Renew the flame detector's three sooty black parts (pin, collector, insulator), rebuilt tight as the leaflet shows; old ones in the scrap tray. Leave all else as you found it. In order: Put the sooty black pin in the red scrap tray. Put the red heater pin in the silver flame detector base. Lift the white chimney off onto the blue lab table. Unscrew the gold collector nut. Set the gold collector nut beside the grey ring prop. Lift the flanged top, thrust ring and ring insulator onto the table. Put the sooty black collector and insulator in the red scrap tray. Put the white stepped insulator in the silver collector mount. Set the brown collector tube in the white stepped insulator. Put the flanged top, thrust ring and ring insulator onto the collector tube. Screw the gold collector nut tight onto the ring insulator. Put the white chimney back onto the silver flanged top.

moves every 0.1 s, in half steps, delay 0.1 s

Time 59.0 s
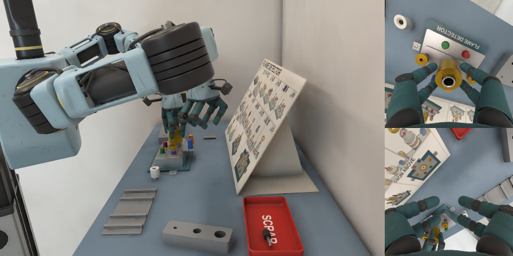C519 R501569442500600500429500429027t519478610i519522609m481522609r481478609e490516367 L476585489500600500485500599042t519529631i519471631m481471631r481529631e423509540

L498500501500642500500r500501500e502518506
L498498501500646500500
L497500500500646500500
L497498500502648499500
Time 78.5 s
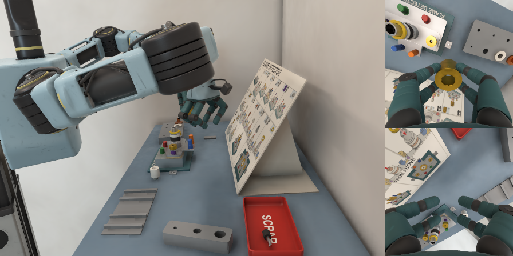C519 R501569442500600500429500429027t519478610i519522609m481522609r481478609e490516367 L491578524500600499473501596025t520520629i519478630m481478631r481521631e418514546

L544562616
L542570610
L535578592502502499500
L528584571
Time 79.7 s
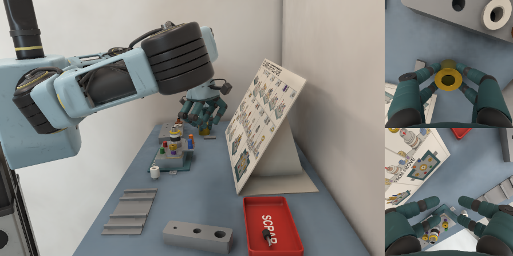C519 R501569442500600500429500429027t519478610i519522609m481522609r481478609e490516367 L502602550501600500474500597026t519520630i519478630m481477631r481521631e427531541

Lt499480492i501534483m501534483r501467483
Lt500493498i500512496m500513496r500488496
Lt500501500i500499500m500499500r500501500
Lt500503500i500497500m500497500r500503500
Lt500504500i500495500m500495500r500504500
L497502500t499507500i500494500m500494500r500507500
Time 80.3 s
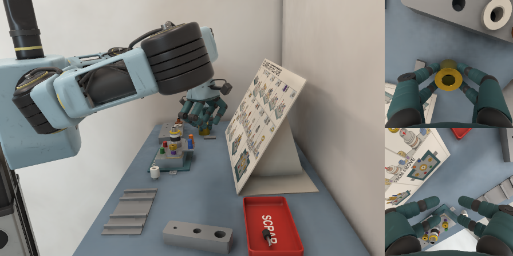C519 R501569442500600499429500429027t519478610i519522609m481522609r481478609e490516367 L502602550501600500474500597032t519523630i519475631m481474631r481524631e427531541

Lt499508501i500494500m500494500r500507500
Lt499505501i500497500m500498500r500504500
R496498501 Lr500501500
R494500509 L497490500
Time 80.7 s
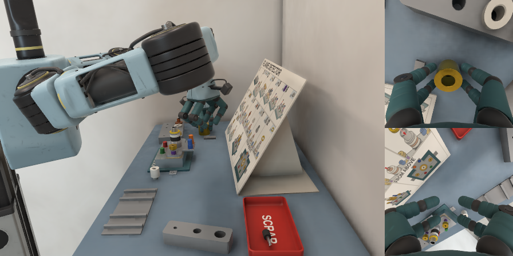C519 R501569442500600499429500429027t519478610i519522609m481522609r481478609e490516367 L502603550500600500474500597045t518531631i519470631m481469631r481530631e427531541

R488502521 L497478500t500499500
R476506543 L497460500
R462508565 L493440500500502500500
R451510588 L485420506500512500500
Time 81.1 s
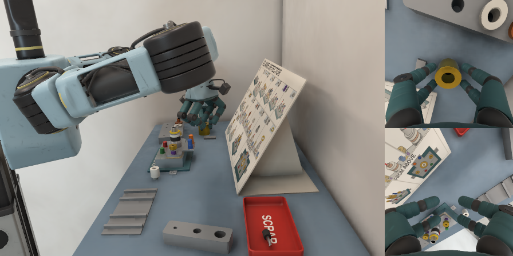C519 R499570446500600499429499429027t519478610i519522609m481522609r481478609e492515372 L502599550500600500474500597044t518530631i519470630m481470631r481530631e426528542

R442514602e511488600 L473402514500522500500
R437516609503500500500 L462392522500532500500
R435518613 L456388524500536500500
R435518613 L456398524500534500500
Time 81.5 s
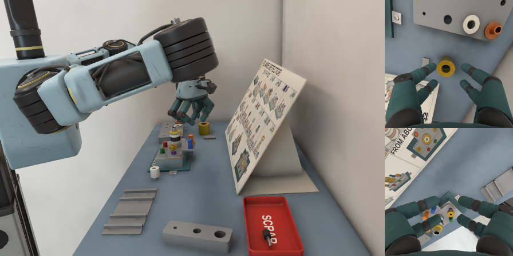C519 R491572463500600499429499429027t519478610i519522609m481522609r481478609e493514389 L498584553501600500486500599044t518530631i519470630m481470631r481530631e420520546

R437520612 L460416520500528500500
R441522604 L469444515501518502500
R448524593 L477466509
R460522569
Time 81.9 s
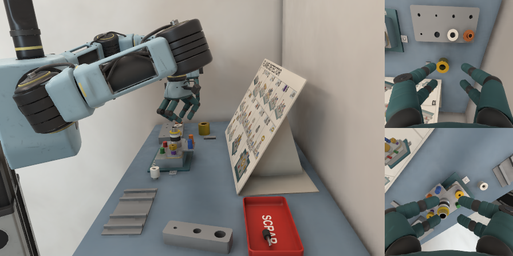C519 R481576481500600499429499429027t519478610i519522609m481522609r481478609e490515407 L492571556501600500501500600044t518530631i519470630m481470631r481530631e414516549

R474520543
R487512519
R495506506
hold
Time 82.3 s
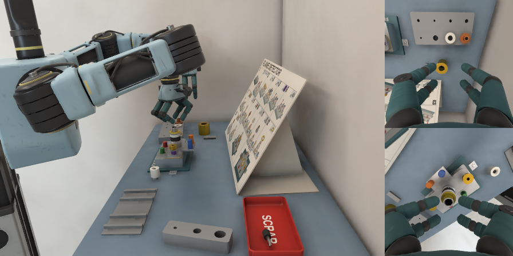C519 R477579489500600500429499429027t519478610i519522609m481522609r481478609e489517413 L491570557501600500501500600044t518530631i519470630m481470631r481530631e414515549

hold
hold
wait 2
R501498494 L499498496
L498498494
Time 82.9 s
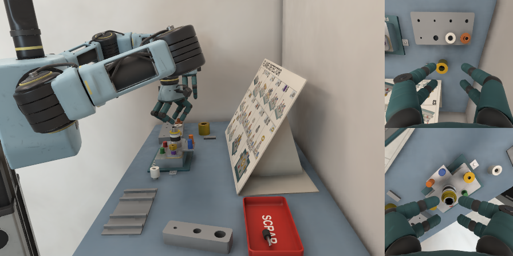C519 R477579489500600500429500429027t519478610i519522609m481522609r481478609e489517413 L491570557500600500501500600044t518530631i519470630m481470631r481530631e414515549

hold
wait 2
Lt500501500
Lt500506502i500495502m500495502r500505502
Lt500517503i500483503m500483503r500517503
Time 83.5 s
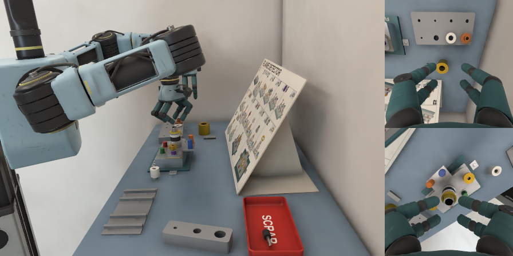C519 R477579489500600500429500429027t519478610i519522609m481522609r481478609e489517413 L491570556500600500501500600046t518531631i519469631m481469631r481531631e414515549

Lt500526502i500472502m500472502r500528502
Lt500526499i500470499m500470499r500530499
Lt500520497i500478497m500478497r500522497
hold
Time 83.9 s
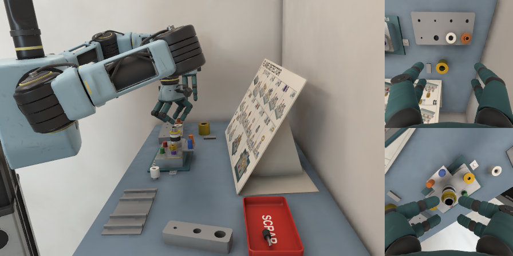C519 R477579489500600500429500429027t519478610i519522609m481522609r481478609e489517413 L491570556500600500501500600106t518561632i519439632m481439633r481561633e414515549

hold
hold
R498506497 Lt500495500i500506500m500506500r500494500
R498516497 Lt500488500i500513500m500512500r500488500
R498532497 Lt500488500m500512500r500488500
